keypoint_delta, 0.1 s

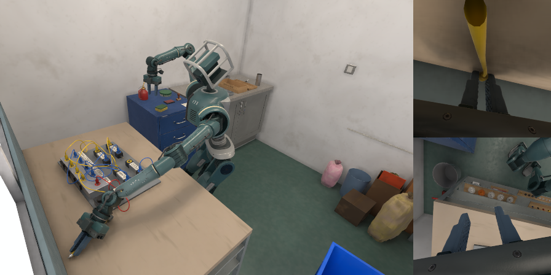R -324 554 1433, -3 100 -1, 94 2 -34, 40. L -409 802 460, -44 56 -70, 84 -1 -54, 12. Base. Camera 817, 4 52 85, 100 -8 0

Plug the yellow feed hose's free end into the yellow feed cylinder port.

R500500499 L501504500493502508513502495 B500500500
